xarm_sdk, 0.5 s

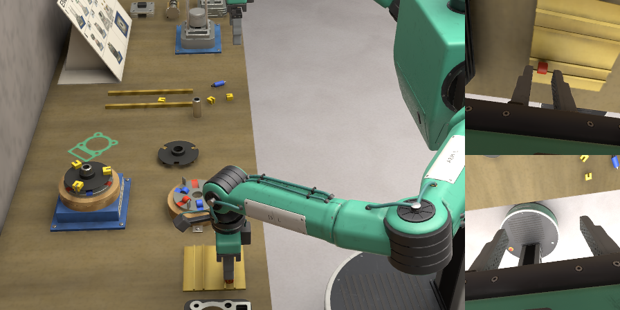R 535 -222 296, 0 0 -100, 0 -100 0, 97. L 597 344 47, 0 0 -100, -4 -100 0, 26. Camera 656 1341 1082, -6 -80 -60, -100 8 -1
right.set_servo_cartesian([534.6, -222.1, 296.3, -180.0, 0.1, 0.0])
right.set_gripper_position(751)
left.set_servo_cartesian([596.7, 344.4, 46.7, 179.7, -0.1, -2.5])
left.set_gripper_position(200)

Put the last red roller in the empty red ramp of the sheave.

right.set_servo_cartesian([585.9, -183.6, 217.7, -179.6, 0.2, -0.1])
right.set_gripper_position(399)
left.set_servo_cartesian([594.1, 343.6, 27.3, 180.1, 0.1, -2.2])
left.set_gripper_position(75)
